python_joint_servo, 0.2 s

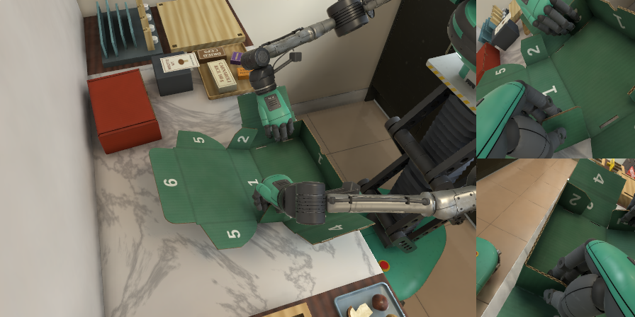R joints 44 26 -40 68 81 -89 -62, 469 -126 39, -25 -1 -97, 1 100 -1, 0, tips 16 40 124, 24 51 125, 3 53 125, -12 54 123, -28 50 110. L joints 59 20 -50 49 86 -74 -77, 585 110 64, 7 -2 -100, -2 100 -2, 0, tips 17 -44 121, 23 -55 125, 3 -55 124, -12 -54 122, -28 -53 109. Torso joints 356. Base. Camera 795 482 779, -18 -59 -79, -96 29 0
right.servo_j([0.768, 0.452, -0.693, 1.186, 1.422, -1.561, -1.090])
right.gripper.move(0.000)
right.move_thumb(0.016, 0.040, 0.124)
right.move_index(0.024, 0.051, 0.125)
right.move_middle(0.003, 0.053, 0.125)
right.move_ring(-0.012, 0.054, 0.123)
right.move_little(-0.028, 0.050, 0.110)
left.servo_j([1.037, 0.356, -0.877, 0.863, 1.500, -1.286, -1.346])
left.gripper.move(0.000)
left.move_thumb(0.017, -0.044, 0.121)
left.move_index(0.023, -0.055, 0.125)
left.move_middle(0.003, -0.055, 0.124)
left.move_ring(-0.012, -0.054, 0.122)
left.move_little(-0.028, -0.053, 0.109)
torso.move(0.356)
base.move(0.000, 0.000, 0.000)

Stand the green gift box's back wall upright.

right.servo_j([0.716, 0.482, -0.683, 1.257, 1.413, -1.522, -1.051])
right.move_thumb(0.020, 0.073, 0.107)
right.move_index(0.019, 0.034, 0.117)
right.move_middle(0.004, 0.044, 0.120)
right.move_ring(-0.011, 0.046, 0.120)
right.move_little(-0.028, 0.051, 0.110)
left.servo_j([0.948, 0.459, -0.877, 1.092, 1.471, -1.179, -1.336])
left.move_thumb(0.019, -0.067, 0.109)
left.move_index(0.020, -0.037, 0.116)
left.move_middle(0.004, -0.049, 0.121)
left.move_ring(-0.012, -0.049, 0.120)
left.move_little(-0.028, -0.054, 0.109)
